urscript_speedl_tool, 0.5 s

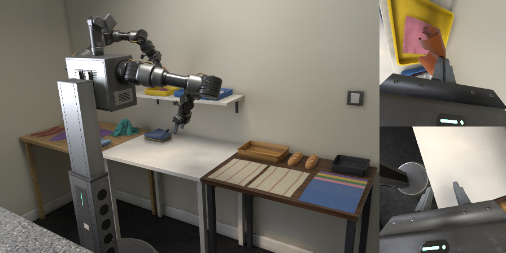R -96 585 1924, -28 85 44, 64 -17 74, 50. L -226 295 2497, 36 78 51, 45 -62 64, 4. Base. Camera 1645, -2 29 96, 100 6 0

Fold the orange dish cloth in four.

speedl(in_tool([0.000, 0.000, 0.000, 0.00, 0.00, 0.00]), a=5) # right
rq_move(139) # right
speedl(in_tool([-0.052, -0.065, -0.096, 0.22, 0.00, 0.00]), a=5) # left
rq_move(241) # left
set_base([0.000, 0.000, 0.000])
